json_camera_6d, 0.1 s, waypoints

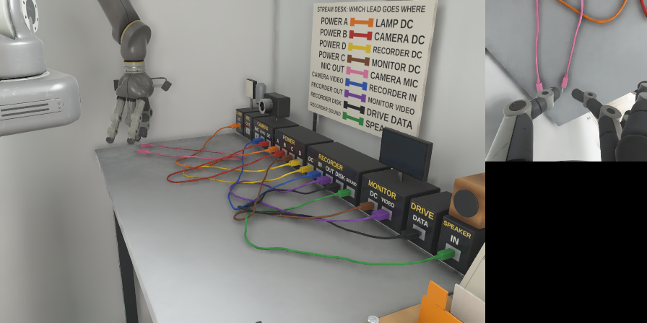R -303 -87 1243, 0 95 32, -19 31 -93, 20, tips 0 -23 176, 30 124 157, 0 21 178, -30 123 159. Base. Camera 1267, 0 -94 -34
{"arm": {"position": [-0.303, -0.087, 1.243], "rotation": [0.982, 0.059, -0.179, -0.189, 0.312, -0.931], "gripper": 0.020, "thumb": [0.000, -0.023, 0.176], "index": [0.030, 0.124, 0.157], "middle": [0.000, 0.021, 0.178], "ring": [-0.030, 0.123, 0.159]}, "base": [0.000, 0.000, 0.000]}

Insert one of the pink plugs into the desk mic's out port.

{"arm": {"position": [-0.298, -0.072, 1.248], "rotation": [0.982, 0.061, -0.181, -0.191, 0.313, -0.930], "gripper": 0.021, "thumb": [0.000, -0.023, 0.176], "index": [0.030, 0.125, 0.158], "middle": [0.000, 0.021, 0.178], "ring": [-0.030, 0.125, 0.156]}, "base": [0.000, 0.000, 0.000]}
